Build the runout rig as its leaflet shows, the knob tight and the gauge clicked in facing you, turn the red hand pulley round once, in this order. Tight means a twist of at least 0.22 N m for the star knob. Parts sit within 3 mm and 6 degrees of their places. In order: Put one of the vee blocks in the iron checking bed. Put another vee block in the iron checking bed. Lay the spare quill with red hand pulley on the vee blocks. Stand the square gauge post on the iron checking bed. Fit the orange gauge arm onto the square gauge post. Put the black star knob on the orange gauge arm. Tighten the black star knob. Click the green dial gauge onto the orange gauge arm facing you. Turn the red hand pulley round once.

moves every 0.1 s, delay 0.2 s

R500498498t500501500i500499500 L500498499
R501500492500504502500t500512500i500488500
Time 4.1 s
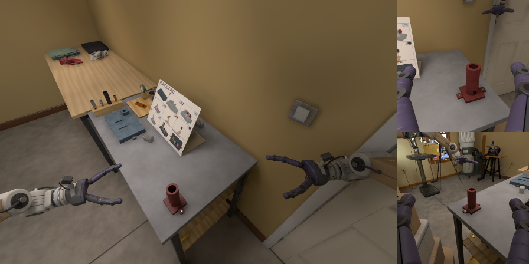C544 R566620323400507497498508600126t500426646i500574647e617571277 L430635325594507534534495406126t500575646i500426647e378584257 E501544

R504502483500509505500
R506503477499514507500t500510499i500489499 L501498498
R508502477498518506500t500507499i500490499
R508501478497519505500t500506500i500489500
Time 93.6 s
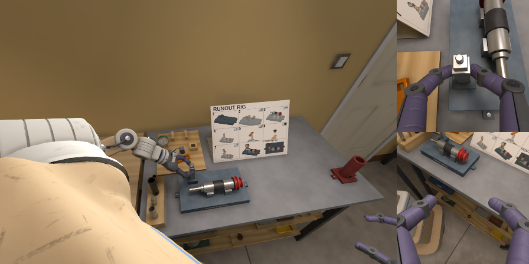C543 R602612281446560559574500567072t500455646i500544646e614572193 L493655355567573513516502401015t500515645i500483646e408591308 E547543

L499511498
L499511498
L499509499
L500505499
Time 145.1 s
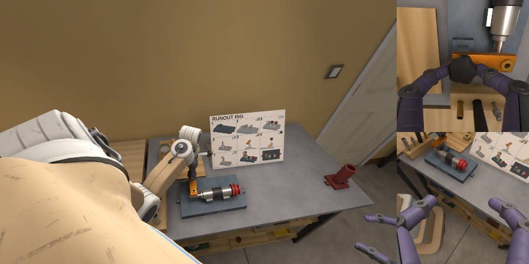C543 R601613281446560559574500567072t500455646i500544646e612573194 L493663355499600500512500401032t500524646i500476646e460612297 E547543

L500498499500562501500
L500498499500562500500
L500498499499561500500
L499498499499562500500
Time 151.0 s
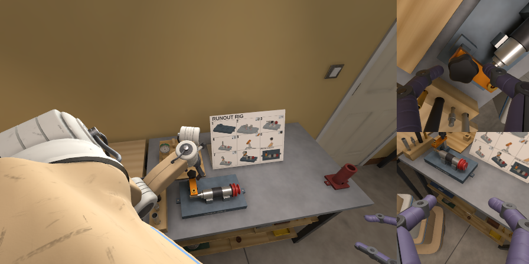C543 R601613281446560559574500567072t500455646i500544646e613573194 L493663355500600500584500446053t500535646i500465647e457612301 E547543

L499499499500441500500
L500499499501444500500t500495500i500505500
L499498499500464500500
L499499499500486500500t500495500i500505500
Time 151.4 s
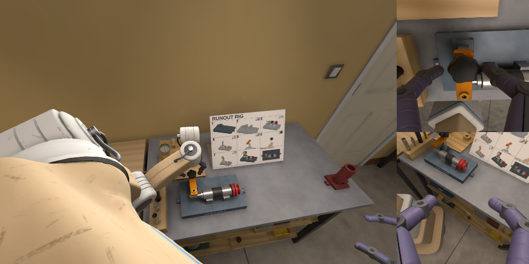C543 R601613281446560559574500567072t500455646i500544646e613573194 L493663355500600500596500526053t500535646i500465647e456610305 E547543

Lt500495500i500505500
Lt500495500i500505500
Lt500495500i500505500
Lt500495500i500505500
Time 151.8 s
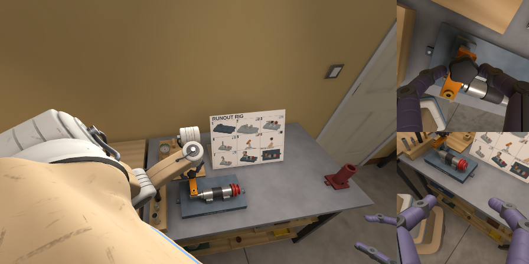C543 R601613281446560559574500567072t500455646i500544646e613573194 L493663355500600500583500556044t500530646i500470647e456610307 E547543

L499498499t500501500i500506500
Lt500496499i500507498
Lt500488496i500516494
Lt500481493i500523490
Lt500481493i500524490
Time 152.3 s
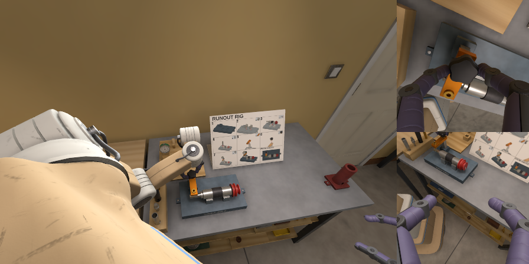C543 R601613281446560559574500567072t500455646i500544646e613573194 L493663355500600500583500555034t500527646i500476647e456610307 E547543

Lt500481493i500525490
Lt500481494
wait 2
L499498499500523500500
L499498499500546500500
L499498499500558500500
L499498499500559500500
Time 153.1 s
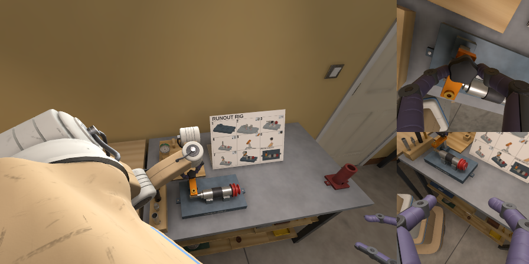C543 R601613281446560559574500567072t500455646i500544646e612573194 L493663355500600500589500546032t500525646i500476646e456610306 E547543

L500498499500559500500
L499498499500559500500
L499498499500558500500
L500498499500559500500
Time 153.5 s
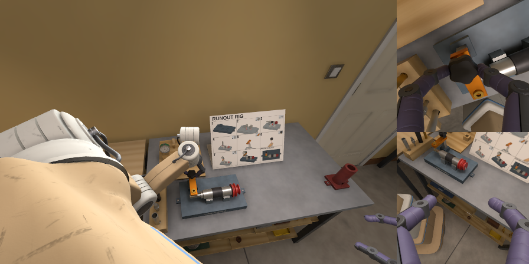C543 R601613281446560559574500567072t500455646i500544646e613573194 L493663355500600500597500476032t500525646i500476646e457611302 E547543

L500498499500559500500
L499498499500558500500
L499498499500559500500
L500498499500559500500
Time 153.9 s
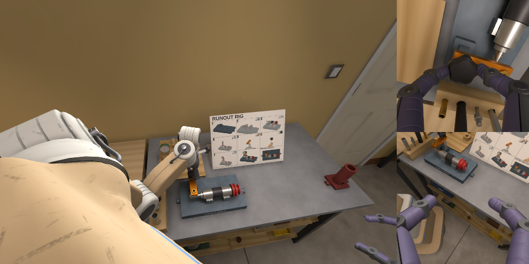C543 R601613281446560559574500567072t500455646i500544646e613573194 L493663355499600500539500408032t500525646i500476646e458612298 E547543

L500498499500559500500
L500498499499558500500
L500498499499558500500
L500498499500559500500
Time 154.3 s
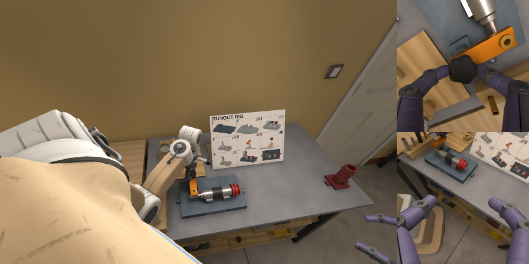C543 R601613281446560559574500567072t500455646i500544646e613573194 L493663355500600501458500409032t500525646i500476646e460613296 E547543

L499498499500558500500
L499498499500559500500
L499498499500558500500
L500498499500559500500
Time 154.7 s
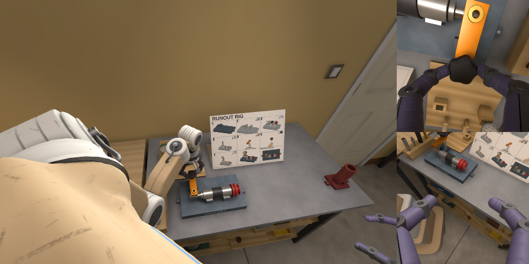C543 R601613281446560559574500567072t500455646i500544646e613573194 L493663355500600500405500470032t500525646i500476646e463613294 E547543

L499498499500559500500
L499498499500557501500
L499498499500559501500
L499498499499558500500
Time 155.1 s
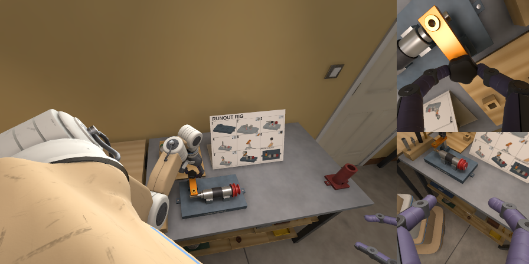C543 R601613281446560559574500567072t500455646i500544646e613573194 L493663355500600501409500541032t500525646i500476646e467612294 E547543

L499498499499558500500
L499498499500558500500
L499498499500559500500
L499498499500559500500
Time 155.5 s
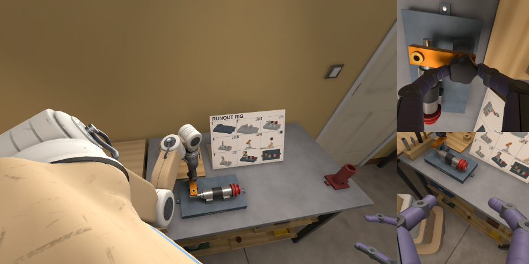C543 R601613281446560559574500567072t500455646i500544646e612573194 L493663355500600500468500595032t500525646i500476646e471611296 E547543

L499498499500558500500
L499498499500554500500
L499498499500536500500
hold
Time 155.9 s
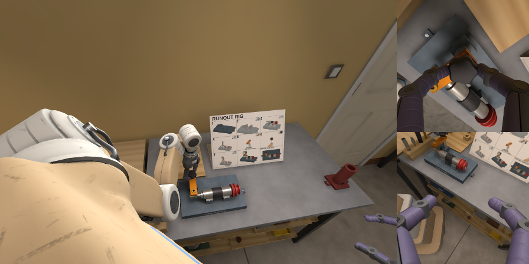C543 R601613281446560559574500567072t500455646i500544646e612573194 L493663355500600500557500582032t500525646i500476646e475609298 E547543

hold
L499498499500500500500
Lt500486496i500519494
Lt500495499i500507499
Lt500501500i500499500
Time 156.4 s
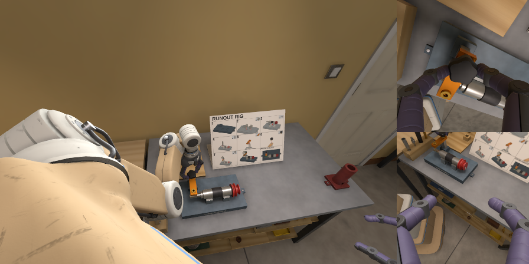C543 R601613281446560559574500567072t500455646i500544646e612573194 L493663355500600500580500560032t500525646i500476646e476609298 E547543

Lt500503500i500497500
Lt500505500i500495500
Lt500510500i500490500
Lt500507500i500492500
hold
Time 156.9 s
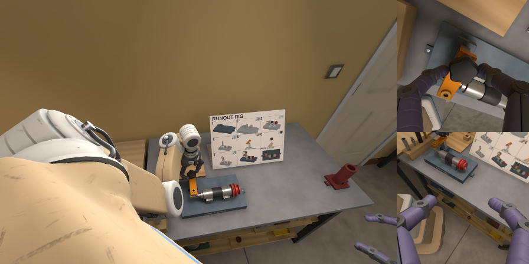C543 R601613281446560559574500567072t500455646i500544646e612573194 L493663355500600500580500560039t500528646i500473647e476609299 E547543

L499498499
hold
L499498499500496500500
L499498499500476500500
L499499499500454500500
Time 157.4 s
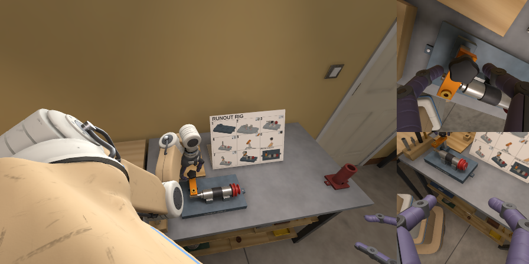C543 R601613281446560559574500567072t500455646i500544646e612573194 L493663355500600500580500560053t500535646i500465647e476609299 E547543

L499499499500442500500
L499499499500438500500
L499498499501438500500
L500498499501439500500
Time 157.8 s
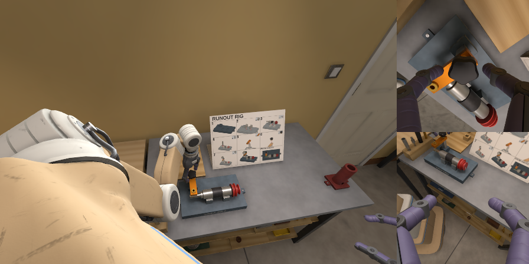C543 R601613281446560559574500567072t500455646i500544646e612573194 L493663355500600500549500587053t500535646i500465647e474610297 E547543

L500499499501438500500
L499499499500438499500
L499499500500440499500
L499498500501439500500
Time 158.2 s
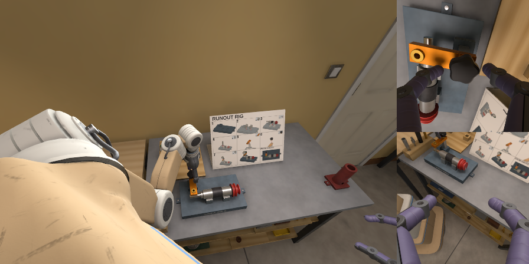C543 R601613281446560559574500567072t500455646i500544646e612573194 L493663355499600500454499589053t500535646i500465647e469611295 E547543

L499499500501439500500
L499499499500440500500
L499499499500438499500
L499498499501440500500
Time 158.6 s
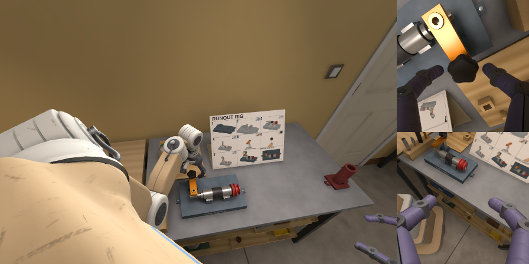C543 R601613281446560559574500567072t500455646i500544646e613573194 L493663355499600500403499524053t500535646i500465647e465612294 E547543

L499499499501439500500
L499499500500439500500
L499499500500439499500
L499498500501439499500
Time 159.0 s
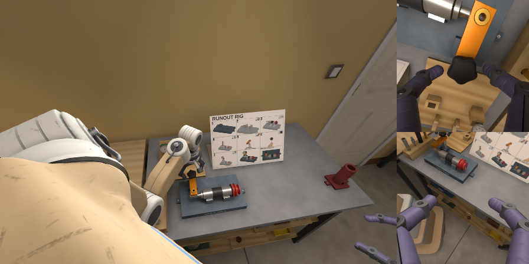C543 R601613281446560559574500567072t500455646i500544646e613573194 L493663355499600500420500441053t500535646i500465647e462613295 E547543

L499498499501439500500
L499498499500440500500
L499499499500439500500
L499499499500439500500
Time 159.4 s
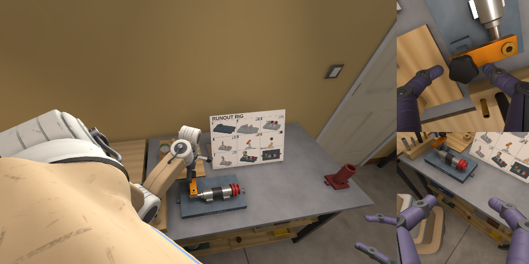C543 R601613281446560559574500567072t500455646i500544646e613573194 L493663355500600501492501400053t500535646i500465647e459612297 E547543

L499499499500439500500
L499499499501438500500
L499498499501438500500
L499498499500440500500
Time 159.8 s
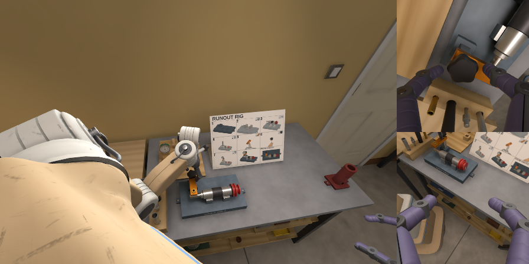C543 R601613281446560559574500567072t500455646i500544646e613573194 L493663355500600500571500429053t500535646i500465647e457612300 E547543

L499499499500439499500
L499499499500438500500
L500498499500439500500
L500498499500440500500
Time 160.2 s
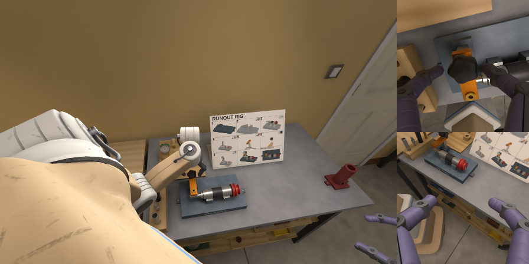C543 R601613281446560559574500567072t500455646i500544646e613573194 L493663355500600500600500508053t500535646i500465647e456611304 E547543

L500499499500440500500e503497506
L499499499500443500500t500495500i500505500
L499499499500463500500
L499498499t500495500i500505500
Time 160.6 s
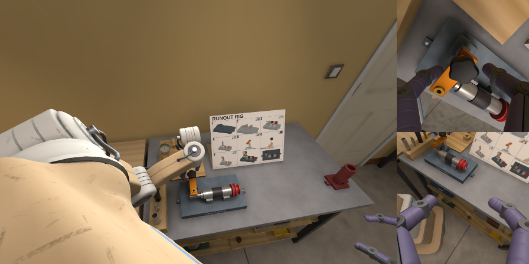C543 R601613281446560559574500567072t500455646i500544646e613573194 L493663355500600501558500582053t500535646i500465647e456609308 E547543

Lt500495500i500505500
Lt500494500i500505500
L499499499500500500500t500494500i500505500
Lt500494500i500505500
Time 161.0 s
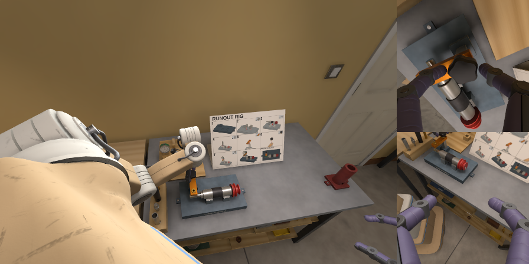C543 R601613281446560559574500567072t500455646i500544646e613573194 L493663355500600501528500596042t500529646i500471647e456609309 E547543

Lt500499500i500501500
Lt500493498i500511497
Lt500486495i500521493
Lt500481493i500527490
hold
Lt500481493i500527490
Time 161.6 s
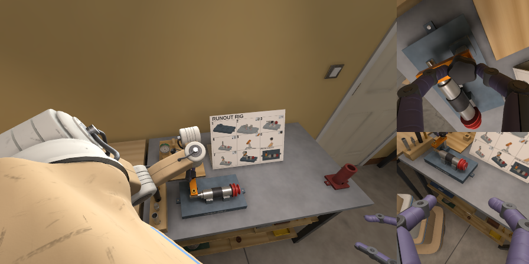C543 R601613281446560559574500567072t500455646i500544646e613573194 L493663355500600500528500596032t500524646i500475647e456609309 E547543

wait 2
L499498499500523500500
L499498499500547500500
L500498499500560500500
L499498499500560500500
L499498499500560500500
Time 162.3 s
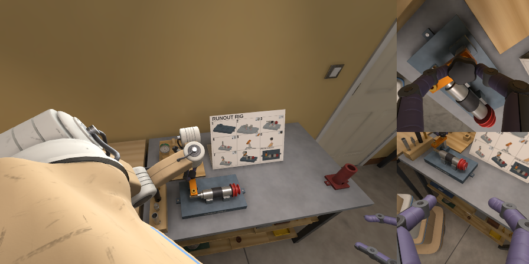C543 R601613281446560559574500567072t500455646i500544646e612573194 L493663355500600500556500583032t500524646i500475647e456609307 E547543

L499498499500560500500
L499498499500559500500
L499498500500559500500
L499498499500559500500
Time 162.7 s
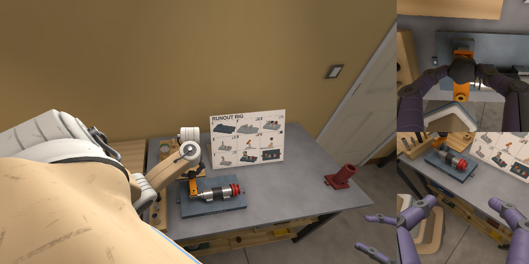C543 R601613281446560559574500567072t500455646i500544646e612573194 L493663355499600500599501513032t500524646i500475647e457611303 E547543

L499498499500560499500
L500498500500559499500
L499498500500558500500
L499498499500558500500
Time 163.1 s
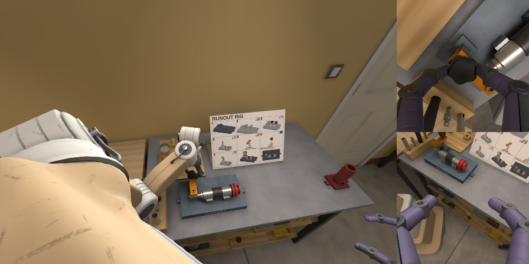C543 R601613281446560559574500567072t500455646i500544646e612573194 L493663355499600500582501443032t500524646i500475647e458612299 E547543

L499498499500560500500
L500498499500560500500
L500498499500560500500
L499498500499559500500
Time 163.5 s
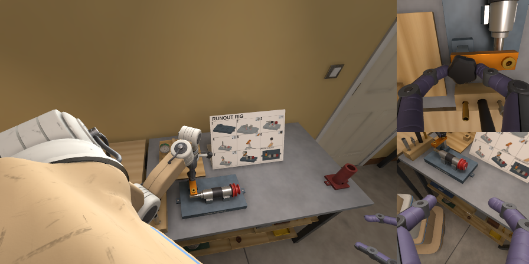C543 R601613281446560559574500567072t500455646i500544646e612573194 L493663355499600500503500400032t500524646i500475647e460613296 E547543

L499498500499559500500
L500498499500560500500
L500498499500559500500
L499498499500560500500
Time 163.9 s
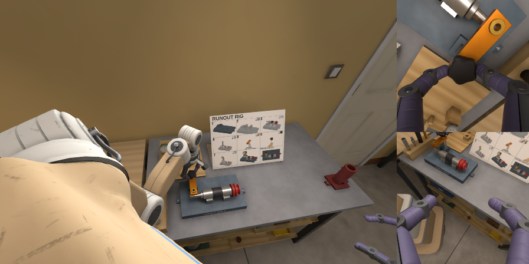C543 R601613281446560559574500567072t500455646i500544646e613573194 L493663355500600500427500432032t500524646i500475647e463613295 E547543

L499498499499559500500
L499498499500558500500
L500498499500560501500
L500498499500561501500
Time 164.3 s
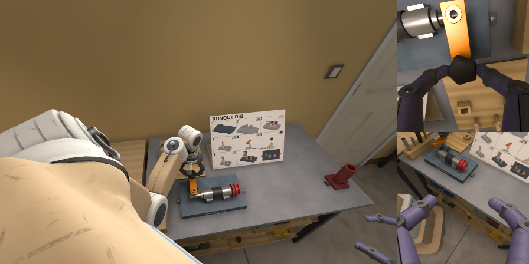C543 R601613281446560559574500567072t500455646i500544646e613573194 L493664355500600500400500508032t500524646i500476647e466612294 E547543

L499498499500559501500
L499498499500551500500
L499498499499543500500
L499498499499533500500
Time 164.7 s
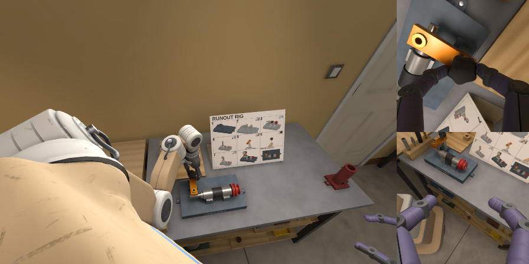C543 R601613281446560559574500567072t500455646i500544646e613573194 L493664355499600501440499580032t500524646i500475647e470611295 E547543

L499498499500525500500
L499498498500519500500
L499498498500514500500
L499498498500508500500
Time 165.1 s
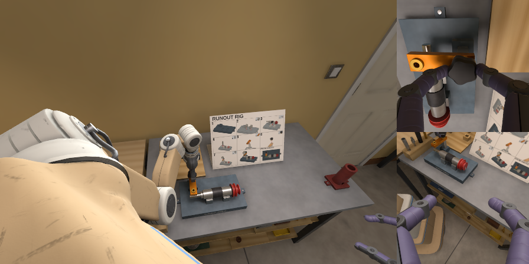C543 R601613281446560559574500567072t500455646i500544646e612573194 L493664355500600500486500599032t500524646i500476647e472610296 E547543

hold
hold
Lt500486495i500520493
Lt500495499i500507498
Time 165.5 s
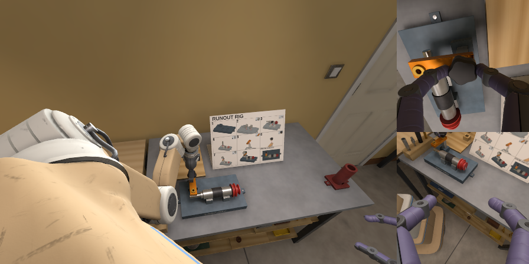C543 R601613281446560559574500567072t500455646i500544646e612573194 L493664355500600500499500600032t500525646i500476647e473610296 E547543

Lt500501500i500499500
L500498499t500503500i500497500
Lt500504500i500495500
Lt500509500i500490500
Li500492500
Lt500505500i500495500
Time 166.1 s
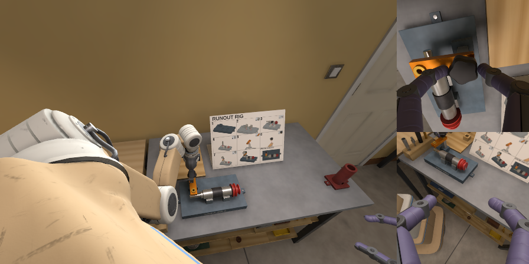C543 R601613281446560559574500567072t500455646i500544646e613573194 L493663355500600500499500600041t500529646i500472647e473610297 E547543

hold
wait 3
L499498499500494500500
L499496499500486500500
L499495499500477500500
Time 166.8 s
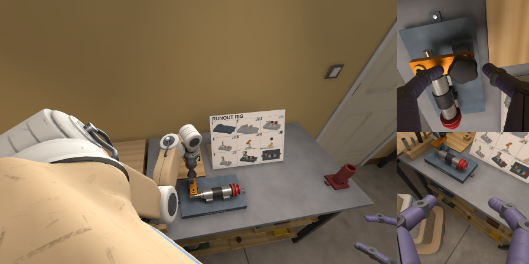C543 R601613281446560559574500567072t500455646i500544646e612573194 L493663355500600500499500600053t500535646i500466647e473610297 E547543

L499494499500469500500
L499493499501460500500
L499492499501453500500
L499492499500448500500
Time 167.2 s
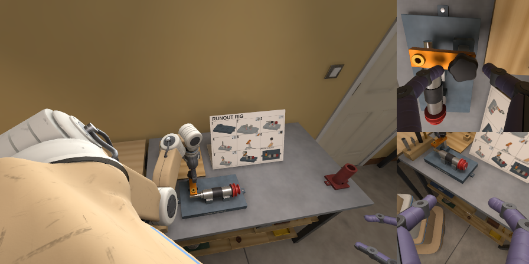C543 R601613281446560559574500567072t500455646i500544646e612573194 L493662355500600500469500595053t500535646i500466647e472611296 E547543

L499493499500445500500
L499493499500444500500
L499494499500444499500
L499495499501444499500
